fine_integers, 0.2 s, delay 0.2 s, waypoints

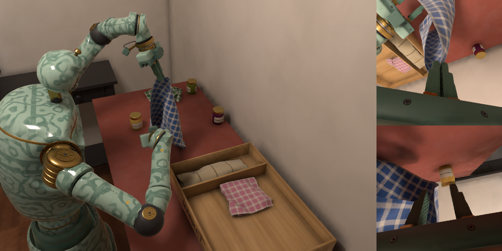R 443 -27 107, 0 86 -51, -100 0 -1, 36. L 511 4 349, 30 -17 -94, 66 74 7, 2. Base. Camera 239 -1020 906, 28 75 -60, 93 -35 -1
44289,-2715,10660,-15950,15871,9018,3568,51061,393,34876,10122,26045,-773,192,0,0,0

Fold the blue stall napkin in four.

44369,-2666,10681,-15967,15927,9010,3168,51097,436,34885,10109,26047,-775,291,19,0,0
